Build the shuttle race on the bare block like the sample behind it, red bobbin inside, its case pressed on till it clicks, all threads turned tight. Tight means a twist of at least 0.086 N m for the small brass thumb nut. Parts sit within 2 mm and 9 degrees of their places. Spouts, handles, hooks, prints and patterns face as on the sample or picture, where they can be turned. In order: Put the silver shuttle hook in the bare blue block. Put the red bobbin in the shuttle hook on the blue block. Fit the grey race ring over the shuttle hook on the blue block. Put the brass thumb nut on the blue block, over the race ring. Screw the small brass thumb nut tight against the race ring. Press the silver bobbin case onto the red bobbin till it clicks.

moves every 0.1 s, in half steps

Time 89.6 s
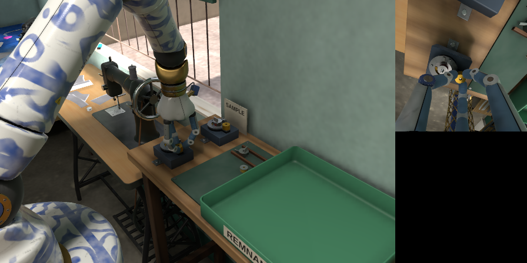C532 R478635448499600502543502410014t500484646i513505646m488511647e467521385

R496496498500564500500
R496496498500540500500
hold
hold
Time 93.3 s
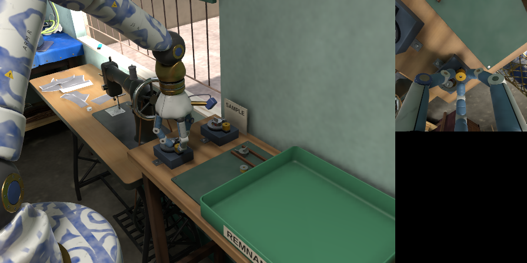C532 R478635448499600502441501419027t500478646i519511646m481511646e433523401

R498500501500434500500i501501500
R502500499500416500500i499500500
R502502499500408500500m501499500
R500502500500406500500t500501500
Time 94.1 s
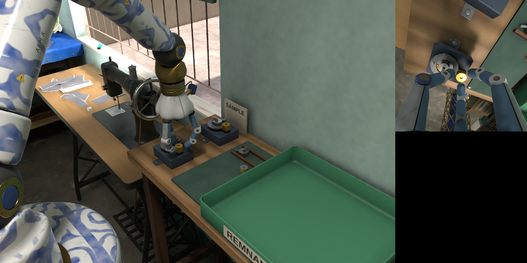C532 R478635448499600502559502419029t500478647i519512646m481511647e442520396

R500502500500406500500
R501502502500408500500
R502502499500424500500
R500502500500448500500
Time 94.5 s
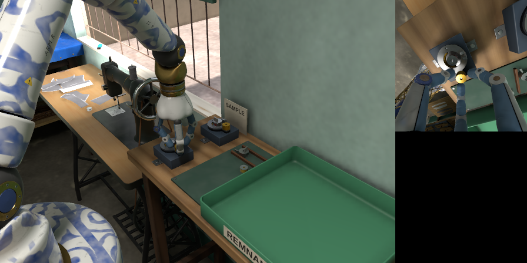C532 R478636448499600502596501471029t500478647i519512646m481511647e447520394

R500502500498472501500
hold
hold
hold
Rt500503500i498499500m502499500
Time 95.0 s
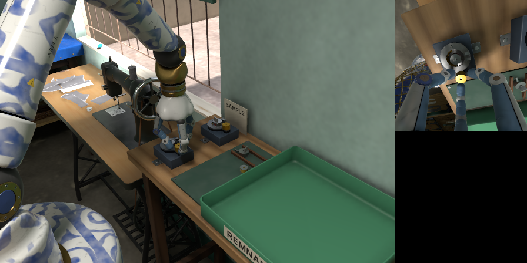C532 R478636448499600501599501483029t500478647i519512646m481511647e448520394

Rt500505500i496497500m504498500
Rt500505500m504498500
Rt500505500i496497500m504498500
Rt500505500i496498500m504497500
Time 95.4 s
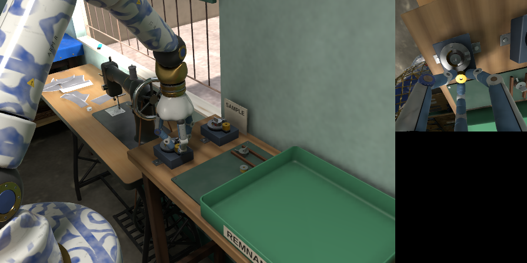C532 R478636448499600501598501483019t500483647i516509647m484509647e448520394

Rt500500499i496498500m504497500
Rt500504498i496498498m504498498
Rt500510495i490494494m511494494
Rt500516493i483490490m517491490
Rt500516492i482490488m518489488
Ri482490489
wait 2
R500500500
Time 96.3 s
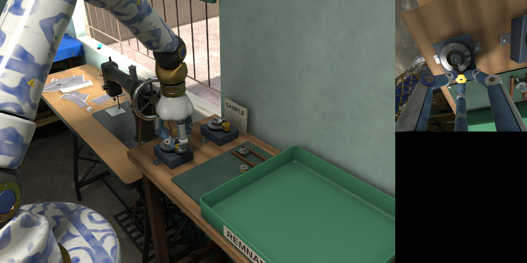C532 R478636448499600501598501483014t500485646i514508646m487508646e448520394

R500500500502504499500
R500500500502510499500
R500500500500514500500
R500500500500528500500
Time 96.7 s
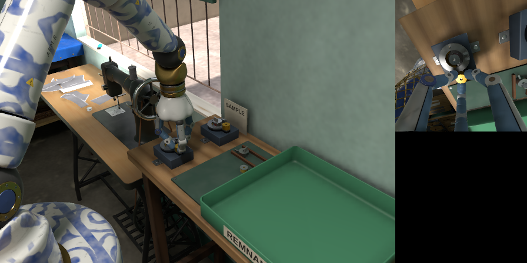C532 R478636448499600502597501475014t500485646i514507646m488509646e448520394

R500500500500540500500
R500500500500550500500
R501500502500554500500i480493489m514486489
R502498499500554500500
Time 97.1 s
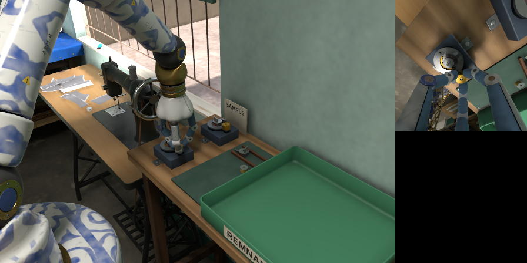C532 R478636448499600502581502442015t500485646i515504646m489511646e445521396

R502498499500548500500t500513494i482498492m510484492
R500498500500528500500t500514493i480498490m512482490
R500498500500510500500t500515492i478498489
Rm512481489
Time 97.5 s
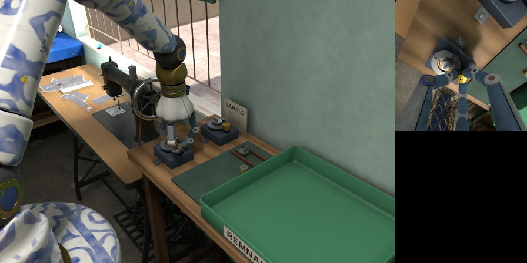C532 R478636448499600502570502429015t500485646i515504646m489511646e443521397

Ri478499489
R502498499500504500500t501516492i476498488m513480488
R502498499500522500500t501517491i475498487m514479487
R500498500500542500500t501517491
R500498500500548500500t501517491i475498487m514479487
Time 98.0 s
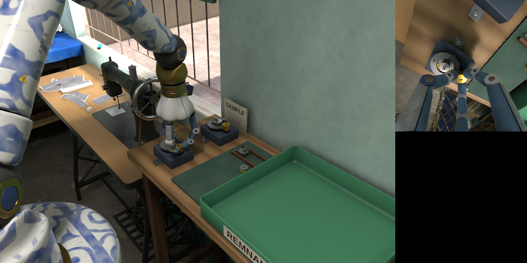C532 R478636448499600502562502422014t500485646i515505646m488509646e442521397

R500498500500542500500
R500498500500526500500
Rt501517491i475499487m514478487
R499500498500504500500
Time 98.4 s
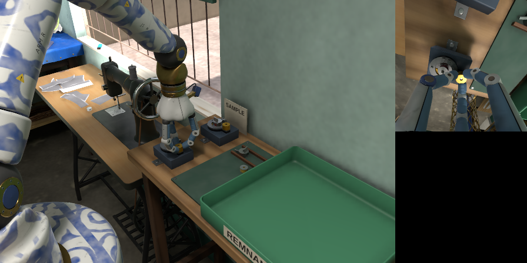C532 R478636448498600502542502409014t500485646i514504645m488510646e441522398

Rt501517491i475500487m514477486
R499498498
Rt501513494i481497491m513484490
Rt500505498i493500497m504494497
Rt500499500i501500500m499500500
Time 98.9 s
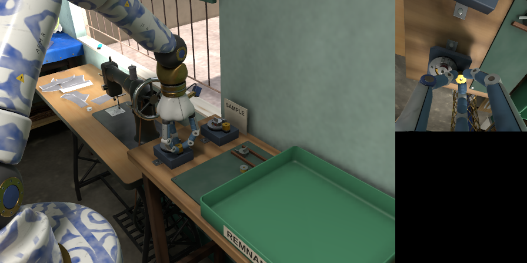C532 R478636448498600502541502409015t500484647i515504646m488511646e441522398

Rt500499500i501501500m499500500
Rt500498500i501501500m498500500
Ri501502500m498500500
Rt500495500i503504500m495501500
Ri503506500
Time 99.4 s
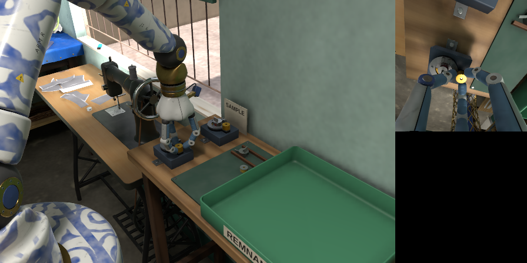C532 R478636448498600502541502409022t500481647i518506646m485512646e441521398

Ri502505500m496500500
hold
hold
hold
R500494500t500499499m499500500
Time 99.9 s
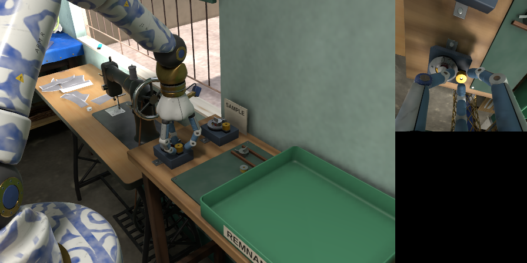C532 R478636448498600502541502409029t500478647i520511646m481512646e441521398

R502486499
R506476501499494498500t500499500i500501501
R514470501499484498500m499500500
R533476502500466500500
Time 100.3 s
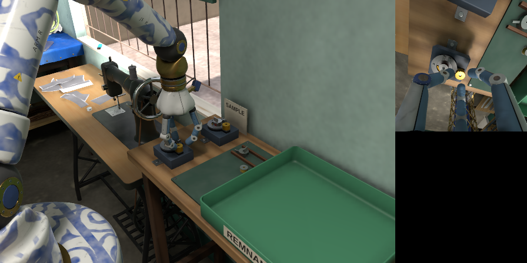C532 R479632448499600501546501411030t500476647i520512647m480512646e441520396

R554488503501444502500
R576498505500420500500
R589500505500404500500
R595500505500398500500
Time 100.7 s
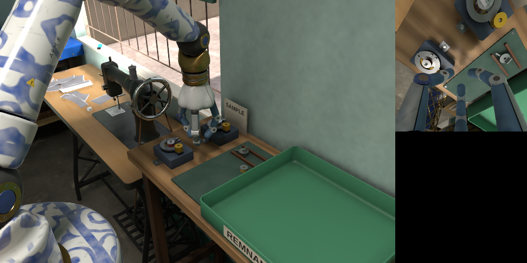C532 R494630449499600501585502447031t500476647i520512647m480512646e452523395

R598500506500396500500
R594506508500398500500
R588512506501406502500
R568524504501426502500
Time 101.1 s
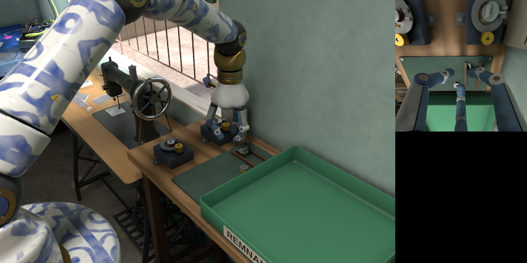C532 R514631451498600501598501517031t500476647i520512647m480512646e468533394

R548532502502446499500
R525530503502470499500
R508520501500488500500
R503510500
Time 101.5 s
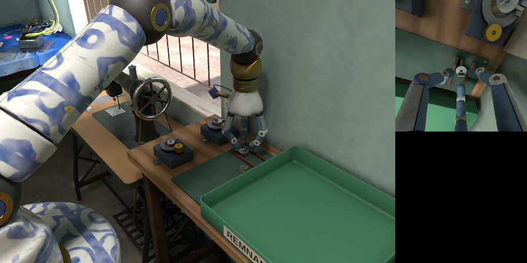C532 R521637451498600501591501542031t500476647i520512647m480512646e474540394

R500504500
R500500500502500499500
hold
hold
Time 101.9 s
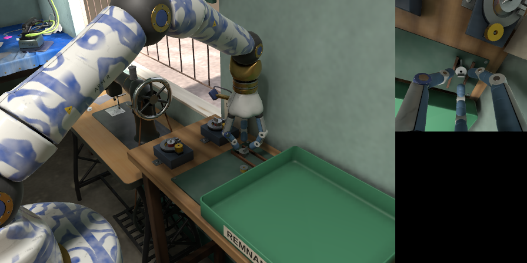C532 R521638451499600502590500543031t500476647i520512647m480512646e474540394

R500502500
R500506500
R500510500
R500514500
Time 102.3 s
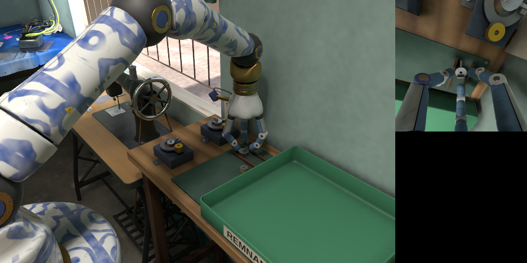C532 R521639451499600502590500543031t500476647i520512647m480512646e474541394

R500514500
R500514500
R500512500
R500508500
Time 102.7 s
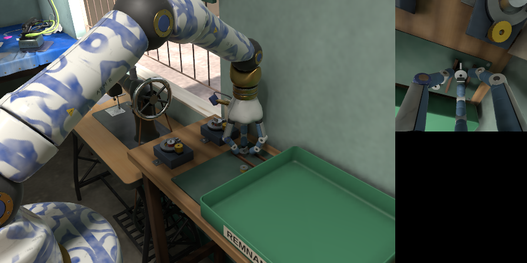C532 R521642451499600502591500543031t500476647i520512647m480512646e475543395

R500504500
hold
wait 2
Rt500505500i495497500m504498500
hold
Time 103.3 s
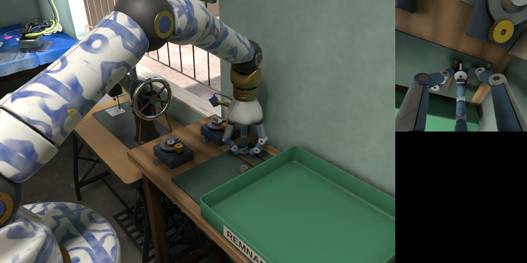C532 R521643452499600502591500543029t500477647i519511647m480511646e475543395

Rt500505500i495497500m504498500
Rt500505500i495497499m504498500
Rt500501500i499499499m504498500
Rm504497500
Rt500505497i493496497m505497497
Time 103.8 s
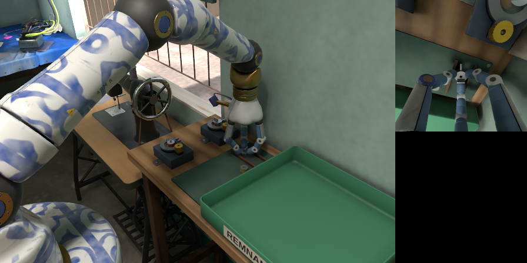C532 R521642451499600502591500543020t500482647i515509647m485509647e475543395

Rt500508497i491495496m506496496
hold
Ri494496497m505497498
Rt500504498i493495496m506497497
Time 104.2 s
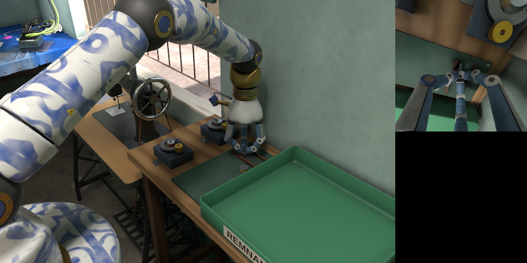C532 R521642452499600502590500543012t500487645i512507646m487507645e475543395

Rt500505498i492495496m507496497
Rt500506497i491494495m508496495
R500498500i490493494m509495495
R500490500t500507496i489493493m510494494
R500476500t500508496i488493493m511494494
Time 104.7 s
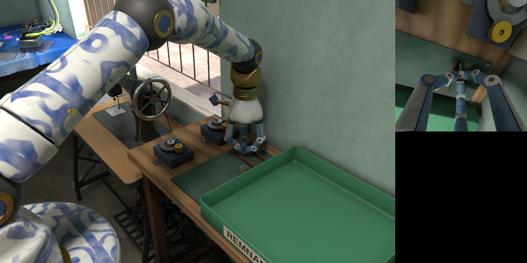C532 R521641452499600502591500543012t500486645i512507646m487507645e475542395

R499458498t500506497i490494494m508496495
R492448499500508500500
R478446502502524499500
R458456503502546496500i490494495
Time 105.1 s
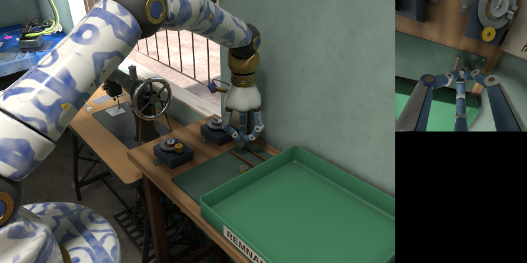C532 R519632452499600503593500536012t500486645i512507646m487507645e472536393

R437472505506568495500
R420486506508586494500t500507497i489494494m509495495
R410494504511598494500t500508496i488493493m511494494
R406498505513604497500t500510495i486492491m512493493
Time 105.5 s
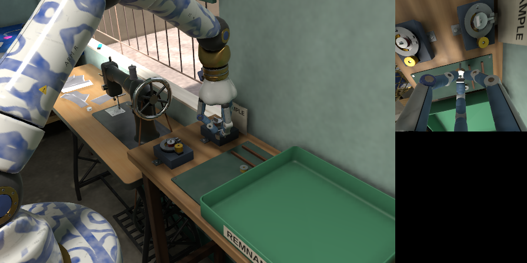C532 R503628453505600506597496477012t500486645i512507646m487507645e457524394

R404498506516604497500m513493493
R405498507516604497500
R405498507517602499500
R414498505518594500500
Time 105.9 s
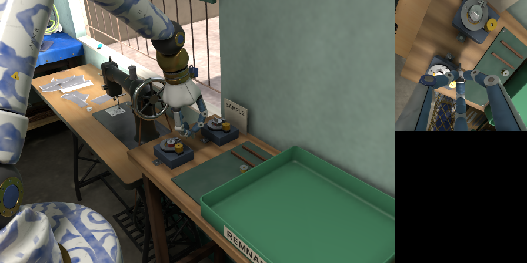C532 R483628454512599511555503416012t500486645i512507646m487506645e437517395

R429500504517578502500
R448502503513556503500
R470508501507532502500
R487514500501514502500
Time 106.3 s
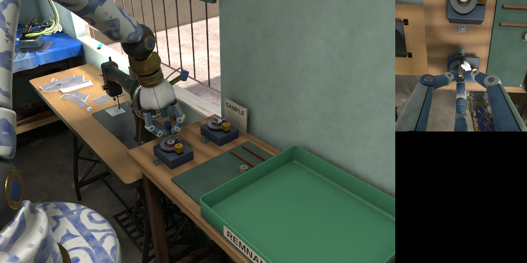C532 R472629454515598514515512402012t500486645i512507646m487506645e425516395

R497514500t500509496i488493493m511495494
R498510501t500507497i490494495m509496496
R500504500
hold
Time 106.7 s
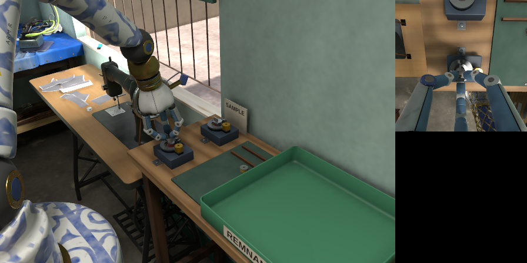C532 R471631454515598513513511401012t500486646i512507646m487507645e425517396

hold
R499504498503506500500
R500508497503512500500
R502510499501510502500
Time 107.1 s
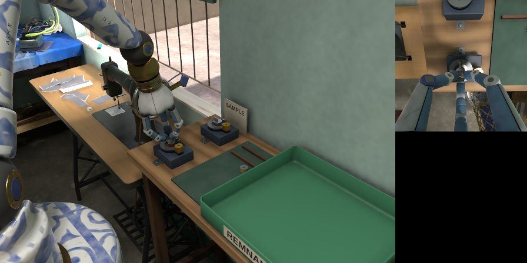C532 R471632454516598514509513401012t500486646i512507646m487507645e425518396

R501506502
R501502502
R501500502
R504500502498500501500
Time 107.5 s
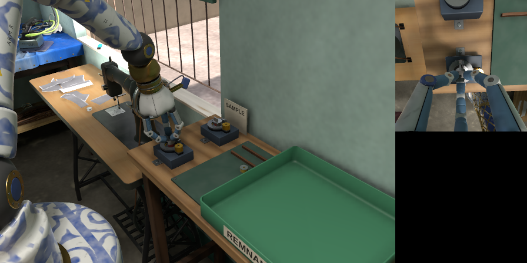C532 R471633455516598514507513401012t500486646i512507646m487507645e425518397

R505500503497500505500
R507502502492500512500
R508502504487500519500
R505504503485500520500
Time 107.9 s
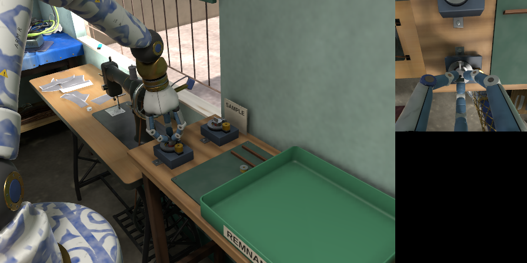C532 R472633455508599508506507400012t500486646i512507646m487507645e429521399

R504502502487500519500
R503502500492500512500
hold
R500498500
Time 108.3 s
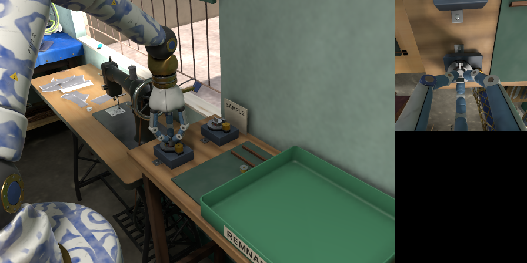C532 R473634455499600501506501400012t500486646i512507646m487507645e434524401

hold
hold
R500500500500498500500
R499502498500494500500
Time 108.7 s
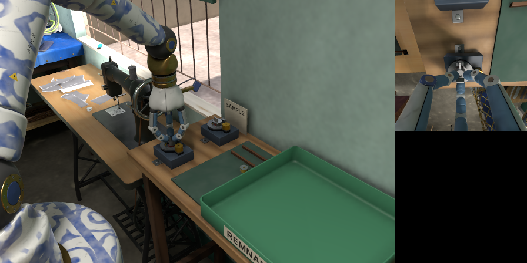C532 R472634455499600501507501400012t500486646i512507646m487507645e434524401

hold
R500504500
R498506501
hold
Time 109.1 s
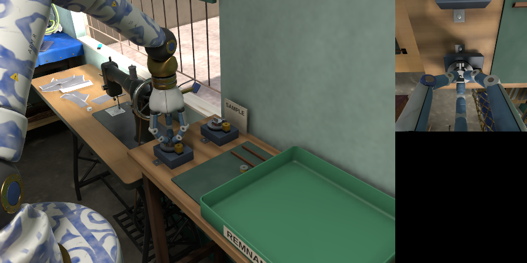C532 R472635455499600501508501400012t500486646i512507646m487507646e434525402

R499502498
hold
hold
R500504500
R500508500
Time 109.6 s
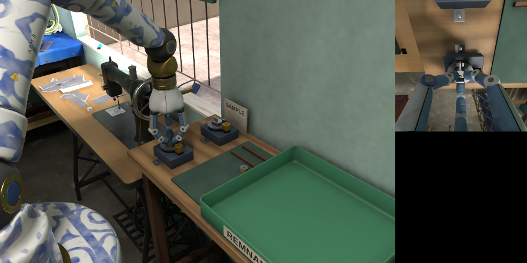C532 R472635455499600502508502400012t500486646i512507646m487507646e434525402

R500512500i489494493m509495494
R500516500t500508496i488493493m511494494
R500520500t500510495i486492492m512494493
R500522500i485492491m513493492
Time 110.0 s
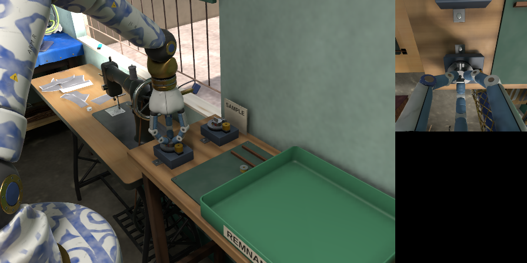C532 R472635455499600502508502400012t500486645i512507646m487507645e434525402

R500526500
R499530498
R499532498
R499534498
hold
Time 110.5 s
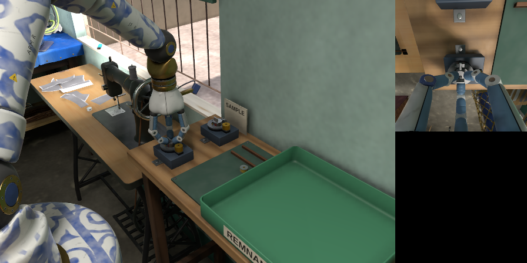C532 R472636455499600503508503400012t500487645i512507645m487507644e434525402

hold
R499516498
R499502498
R499496498
R499494498
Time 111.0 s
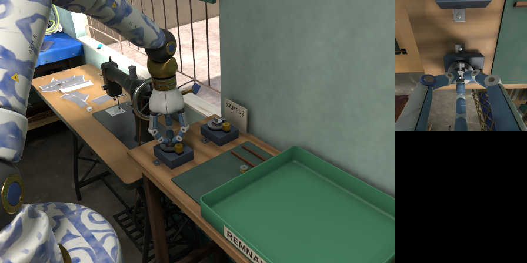C532 R472635455499600502508502400012t500486645i512507645m487507645e434525402

R500494500t500506497i490494495m509496496
Rt500508497i489493494m510495495
Rt500509495i487492492m512494493
Rt500510495i486491491m513493492
hold
R499498498
R499502498
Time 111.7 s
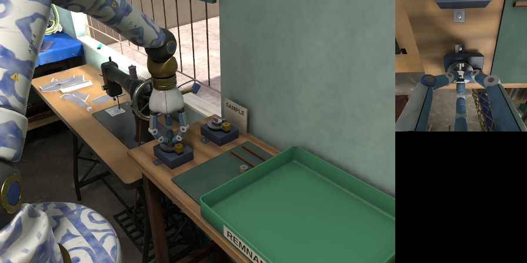C532 R472635455499600501508502400012t500486646i512507646m487507645e434525402

hold
Rt500508496i488493493m511494494
Rt500506496i490494494m509496495
Rt500506497
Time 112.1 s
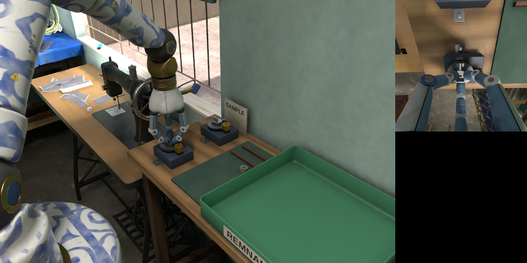C532 R472635455499600501508502400012t500486645i512507646m487507645e434525402

Rt500507497m509495495
Rt500503498i494496496m505498497
Rt500497500i502501499m499502500
Rt500492501i507504500m494504501
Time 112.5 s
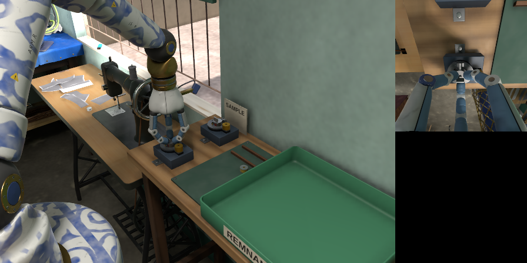C532 R472635455499600501508502400013t500485645i512507645m487507645e434525402

Rt500491502i508505501m493505502
Rt500492502
Rt500497501i503502501
hold
Rt500501500
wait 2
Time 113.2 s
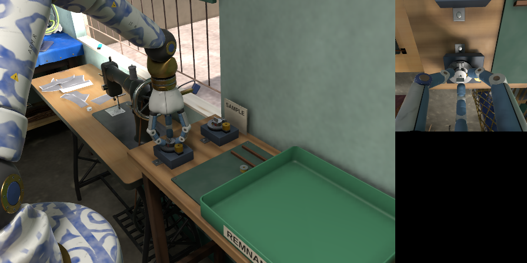C532 R472635455499600501508501400029t500477647i520511647m481511647e434525402

R500492500
R500482500
R499466498502500499500
R499450496503496497500
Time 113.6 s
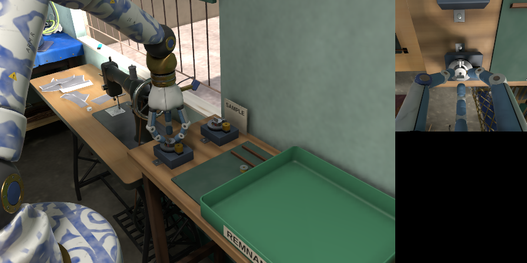C532 R472632455499600502509502400029t500478647i520511647m481511647e433523400

R497438490511488494500
R493436482519480492500
R489446473529470484500
R486458467535462479500
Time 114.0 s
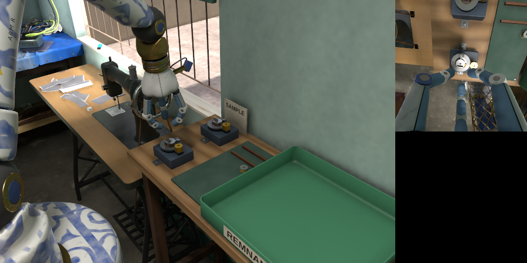C532 R471619452505599516523514404029t500478647i520511647m481511647e430510388

R485476466535460477500
R487492472531466478500
R490498482522476482500
R494500487513486487500
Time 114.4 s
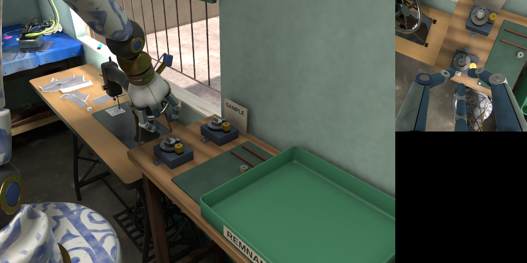C532 R469615447514591539548528417029t500478647i520511647m481511647e432500372

R498500494506492495500
hold
hold
hold
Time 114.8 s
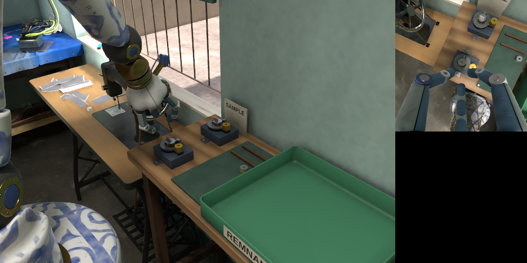C532 R469615446515589542552529420029t500478647i520511647m481511647e434500370

hold
hold
hold
hold
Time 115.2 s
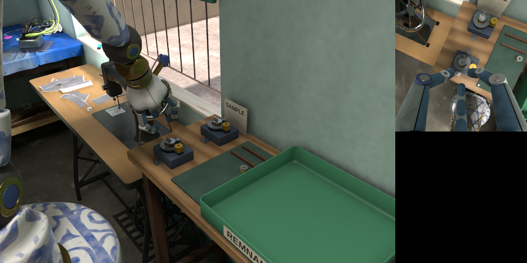C532 R469615446515589542552529420029t500478647i520511647m481511647e434500371

hold
hold
hold
hold
